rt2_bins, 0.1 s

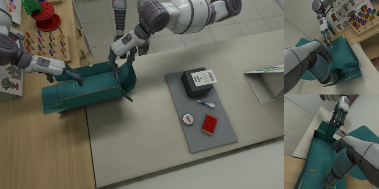R 680 -256 944, 5 10 -99, 2 99 10, 119, tips 21 -13 152, 30 129 154, 6 129 154. L 604 0 988, 12 -3 -99, -46 88 -8, 47, tips 21 -24 153, 30 -91 155, 6 -91 154. Base. Camera 1036 76 1633, -40 2 -92, -4 100 4

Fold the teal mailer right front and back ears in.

0 127 123 127 129 132 114 0 128 128 128 128 128 128 128 128 128 132 117 125 127 131 142 113 128 131 128 128 125 128 128 125 128 128 128 128
